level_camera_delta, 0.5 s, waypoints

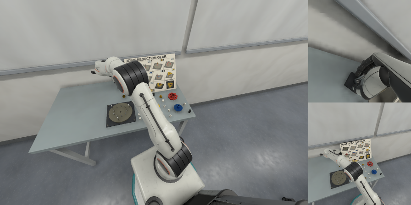R -303 617 733, 7 100 4, 22 -6 97, 29, tips 22 41 177, 33 91 178, 9 92 178, -14 57 94, -31 56 85. Camera 664, 0 77 64, 100 0 0

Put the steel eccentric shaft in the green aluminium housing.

R500511501500500500499t499500500i500500500m500500499r500501500l500501500
